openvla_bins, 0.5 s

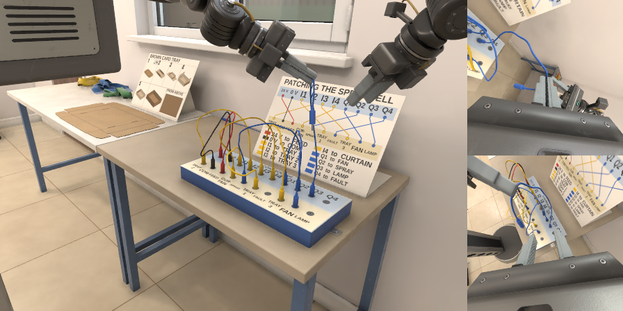R 247 -112 624, -32 48 81, 87 -20 46, 36. L 156 -164 673, 86 49 16, 50 -73 -46, 2. Base. Camera 1208, 1 -92 -40

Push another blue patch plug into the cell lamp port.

75 130 110 128 181 152 82 128 128 128 128 128 128 1 128 128 128
